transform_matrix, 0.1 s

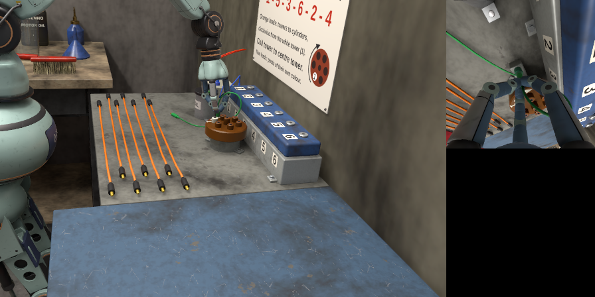R 586 9 89, 14 -19 -97, 59 -77 24, 0, tips 0 -6 145, 8 3 147, -10 4 147. Base. Camera 192 -1217 552, 30 86 -42, 95 -29 8
matrix: 0.796 0.588 0.144 0.586 0.605 -0.774 -0.188 0.009 0.001 0.236 -0.972 0.089; gripper: 0.000; thumb: 0.000 -0.006 0.145; index: 0.008 0.003 0.147; middle: -0.010 0.004 0.147
base: 0.000 0.000 0.000

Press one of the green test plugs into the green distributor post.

matrix: 0.797 0.588 0.139 0.585 0.604 -0.775 -0.186 0.011 -0.001 0.233 -0.973 0.076; thumb: 0.000 0.004 0.140; index: -0.009 -0.005 0.137; middle: 0.007 -0.004 0.137
